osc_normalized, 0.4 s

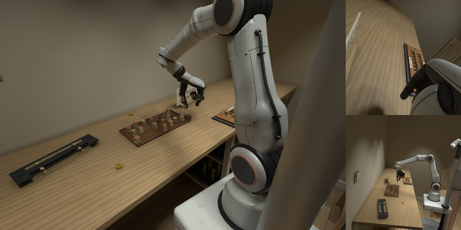R 567 -190 889, 0 -2 -100, -21 -98 2, 25, tips 21 34 176, 22 99 178, 9 62 105, -14 57 94, -30 55 84. Base. Camera -101 355 1264, 75 -48 -46, -54 -84 -2

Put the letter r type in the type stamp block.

[0.240, 0.487, -0.074, 0.019, -0.002, -0.157, 0.64, 0.000, 0.000, 0.000, 0.000, 0.000, 0.000, 0.000, 0.000, 0.000, 0.000, 0.000, 0.000, 0.000, 0.000, 0.000, 0.000, 0.000, 0.000]
